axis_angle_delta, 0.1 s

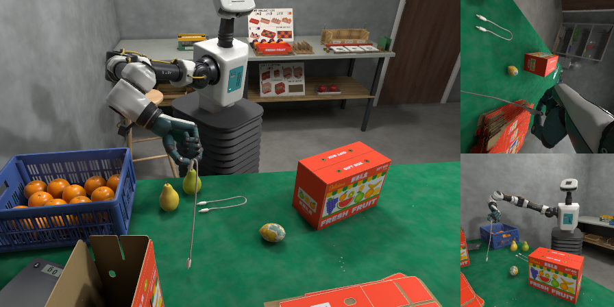R 497 -579 332, 80 -17 -57, 5 97 -23, 0, tips 15 37 106, 18 58 108, 6 45 63, -10 43 56, -22 42 51. Base. Camera 1006 -974 781, -58 60 -55, 72 70 0

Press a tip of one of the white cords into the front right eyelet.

position: 1.9 0.1 -1.3; rotation: 0.79 -0.56 -0.23 3.0; thumb: 0.1 0.9 -0.5; index: 0.2 -0.9 -0.5; middle: 0.0 0.0 0.0; ring: 0.0 0.0 0.0; little: 0.1 0.0 0.0
base: 0.0 0.0 0.0
